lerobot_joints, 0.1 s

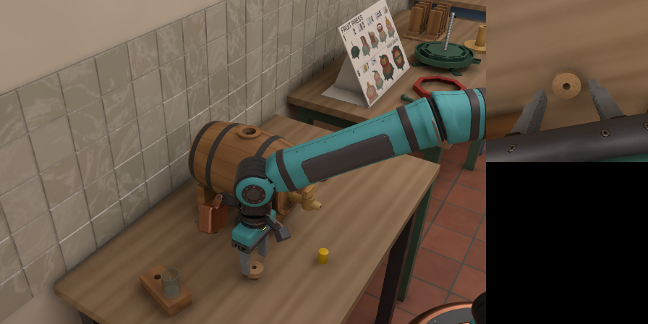R joints -34 5 110 0 65 30, 571 347 51, 0 0 -100, -7 100 0, 61. Camera 56 1030 898, 52 -65 -56, -78 -62 -1
{"j1.pos": -34.2, "j2.pos": 5.1, "j3.pos": 109.9, "j4.pos": 0.0, "j5.pos": 64.7, "j6.pos": 30.0, "grip.pos": 55}

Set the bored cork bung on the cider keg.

{"j1.pos": -34.1, "j2.pos": 5.9, "j3.pos": 111.2, "j4.pos": 0.0, "j5.pos": 62.7, "j6.pos": 29.9, "grip.pos": 55}
